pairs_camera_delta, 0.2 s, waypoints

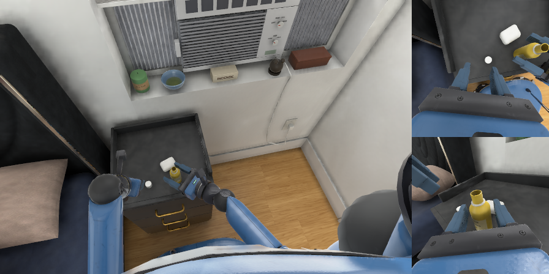R -125 135 828, -84 -34 42, 52 -72 45, 58. L -246 157 751, -3 14 99, 98 18 0, 46. Camera 1403, 0 -54 -84

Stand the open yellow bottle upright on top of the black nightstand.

R: position x=+29 y=+8 z=-19 rotation rx=+0.4 ry=+0.8 rz=-0.1 | L: position x=+0 y=+0 z=+0 rotation rx=-0.1 ry=+0.0 rz=+0.1
